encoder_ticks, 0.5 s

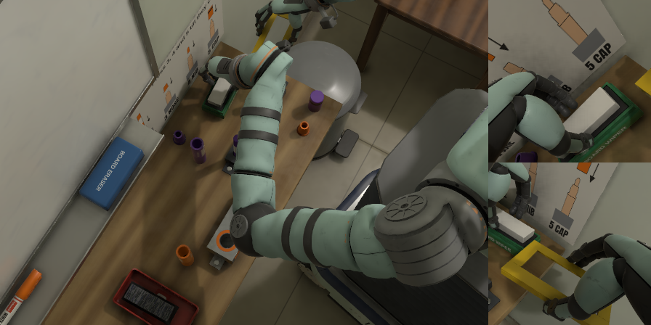R joints 88 42 -105 95 -154 27 -84, 525 -12 62, -12 36 -92, 94 34 2, 54, tips 13 10 104, 17 76 107, 3 76 105. L joints 44 30 -44 98 44 -107 104, 541 134 47, 1 1 -100, -96 -29 -1, 35, tips 13 -15 104, 18 -62 106, 3 -62 105. Torso joints 225. Base. Camera 136 515 1234, 21 -23 -95, -74 -67 0
3054,2523,848,3124,293,2356,1093,54,13,10,104,17,76,107,3,76,105,2550,2385,1546,3162,2551,834,3233,35,13,-15,104,18,-62,106,3,-62,105,225,0,0,2048

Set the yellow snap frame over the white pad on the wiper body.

3120,2359,850,3011,387,2399,1081,39,12,29,101,17,68,107,4,65,104,2471,2521,1628,3308,2615,886,3216,37,13,-14,104,18,-64,105,3,-64,105,225,0,0,2048
